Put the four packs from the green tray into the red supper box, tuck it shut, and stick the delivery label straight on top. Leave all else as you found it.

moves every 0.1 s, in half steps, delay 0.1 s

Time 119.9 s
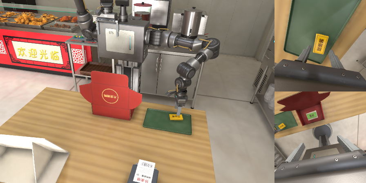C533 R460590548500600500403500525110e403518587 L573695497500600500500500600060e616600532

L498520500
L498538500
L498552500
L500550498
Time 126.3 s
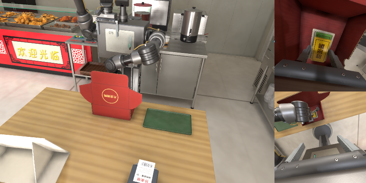C533 R460591548502600502404501529110e402519586 L470695517498600500521500598060e522598498

R474552476541572467479 L565428487514500562483e753508509
R474552476545574468500 L592432483515498566500e785528544
R474550480548574472491 L608440480515500564493e788546584
R473550482553574477500e428578467 L617448474512500563500e761552621
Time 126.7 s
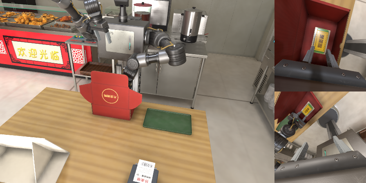C533 R455600544527594520427506568085e380536569 L480683515462592508521500598039e564598498

R468550479558572480491e403628465 L621456470512500561493e724552641
R468546477560570482500e405640465 L619458462512500561500e674538643
R465550473564570481491 L618464452512500563500
R465548469567566487500 L607464438513500565500
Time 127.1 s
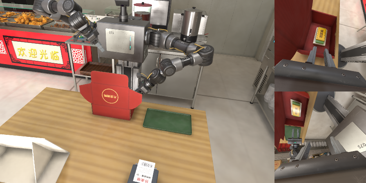C533 R450609540552578533466483593067e360559561 L503674510430570515521500598025e607607522

R467548473569562489491 L596462429513500569500
R469548475572560492500 L569458418514500571500
R467548473574556494491 L538458411514500571497
R465548469576554493500 L501466419512500559500
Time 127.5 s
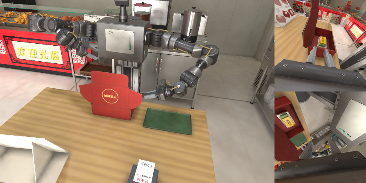C533 R443619535573557537502444583049e347583561 L520666497407532519520500598025e618613536

R464548467578552493491 L481474436510500545500
R464548467578550495500 L480484463506500525500
R465548469581546497492 L489492486
R465548469583544496500
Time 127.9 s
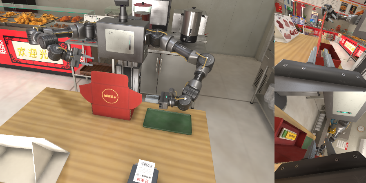C533 R437628528588535533521411540031e340603566 L519661484402502521521500598022e612624530

R466548467584542494500
R464550465586540494500
R462552464588538493500
R462552466588536493500
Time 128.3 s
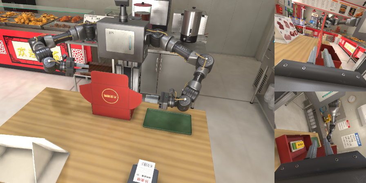C533 R430637522596517522521404482023e337620573 L519660484402500521521500598022e612625530

R464552465588536493500
R464550465586534492500
R460552464589532489500
R460554464589530487500
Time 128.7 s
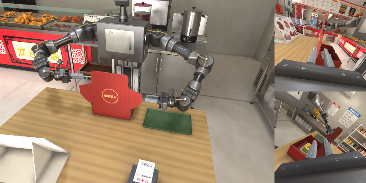C533 R423647516600505504507430429023e336634580 L519660484402500521521500598022e612625530

R462554464587528488500e505548530
R464552465581526489500
R467544471571524490500
R481528483546516494500
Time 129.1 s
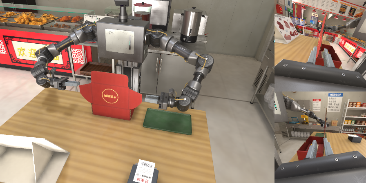C533 R415657509599499486486480403023e337644586 L519660484402500521521500598022e612625530

hold
R500502498
hold
R500500500
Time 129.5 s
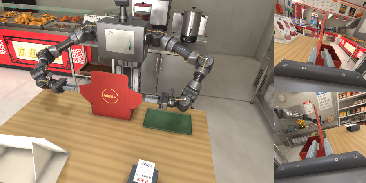C533 R412661506598500479479500402023e338646588 L519660484402500521521500598022e612625530

R508498499 L490500502
R524498496 L475500506
R541500493 L457500509
R551502490 L447500511
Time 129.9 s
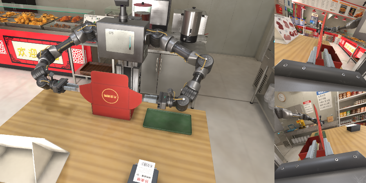C533 R415660506598500479479500402023e338647588 L516660484402500521521500598022e611626530

R547500490500500500497 L451500508500500500497
R531498493 L466500506
R516498497 L482500503500500500497e492498491
R506500499500500500497 Le497498496
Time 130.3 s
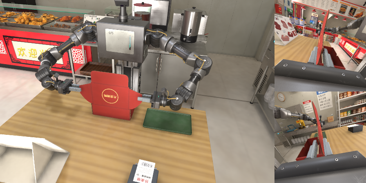C533 R423660504598500480480500402020e341650585 L508661486402500521521500598016e609627527

L498498502500500500497
R500500500500500500497
L500500500500500500497
R500500500500500500497 L500500500
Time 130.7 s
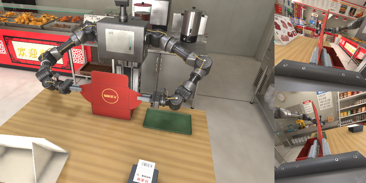C533 R423661504598500480480500402014e342650584 L508660486402500521521500598010e608627527

L500500500500500500497
R500500500500500500497
R500500500500504500500 L500500500500496500497
R500500500500512500497 L500500500500488500500
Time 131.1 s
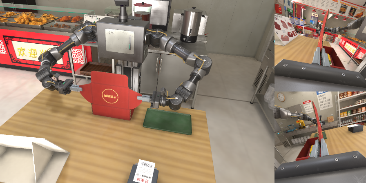C533 R423661504598500480480500402006e342650584 L508661486402500521521500598003e608627527

R500500498500524500500 L497500496498476500500
R499500494500538500500 L495500495498460500500
R502500488500552500500 L490500491498448500500
R503500483500562500500 L486500490500438502507e531504541
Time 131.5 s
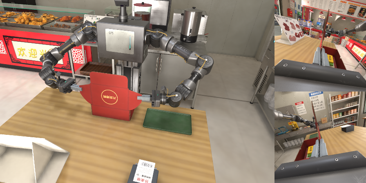C533 R423661503593500463463500407002e341654591 L507661485400501503503500600002e612627531

R509500478498568500500 L480500487500430502500e519512531
R512500474498572498500 L473500484498426502500e503528516
R515498469498574498500e558578531 L468498481498424502500
R519498466500574498500 L464498480500426500500
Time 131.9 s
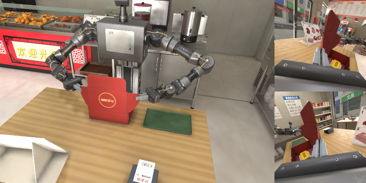C533 R424661499568500427427499432002e344664604 L504660483409500459459501591003e616629537

R520496464500574498507 L460496478500426500500
R525496465498572498500 L458498481498426500500
R527498467498570498500 L459498485498428502500
R528500473500566498500 L460502490500434502500
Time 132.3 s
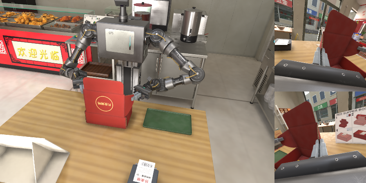C533 R427660493525500403403500475003e366684606 L497660479440499420420501560003e604648534

R527502481500562498500 L464502494500440502500e289686557
R526502488500556500500 L467502499500444500500e286662590
R523504494500546500500e682498488 L477504506500452500500e314618600
R519504503502530500500e604490491 L486504511500468500500e373568580
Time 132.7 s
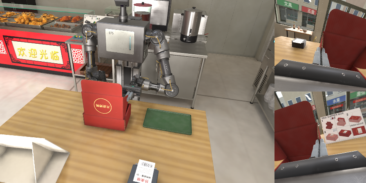C533 R432661490486500401401500514003e415698605 L491660478475500403403500525003e567683542

R512512514500516500500e545496503 L495512519500482500500e436540563
R511522527e512504524 L501524528e480528564
R510536537e499508543 L507538539e503528577
R509548541e494510552 L509550541e511528591
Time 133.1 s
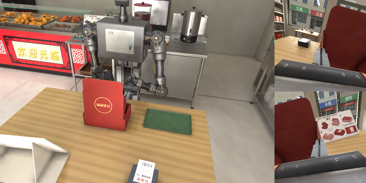C533 R434663493476499403403501524003e428697606 L490663482486499401401500514003e551693556

R509558539e488510553 L509558539504500499500e514526595
R508560533504498501500e482508548 L508560533504502499500e521516580
R504560526504496501500e474506541 L508558523504504497500e531506552
R503556518504494501500e469504534 L507554515504506497500e537498528
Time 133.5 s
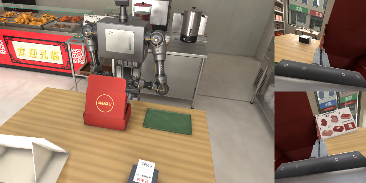C533 R435672500477499403403501523003e425699616 L492672489484499401401499516003e555697572

R500550512504494501500 L506548509504506497500e535496514
R501540506504494501500 L505538505502504498500e527494506
R500528502 L502528502502504500500
R500516498502498502500
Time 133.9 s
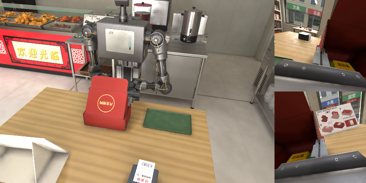C533 R435680503481499402402501519003e419700621 L493680492481499402402501519003e562696576

L500508498
hold
hold
R500500498500500500500
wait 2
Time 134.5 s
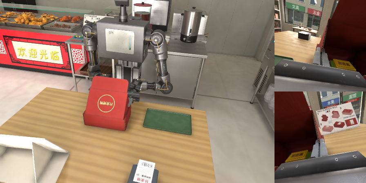C533 R435681503481499402402500519003e418700622 L493681492480499402402500520003e563696576

hold
R500500498500500500517 L500502498502500500490
hold
hold
hold
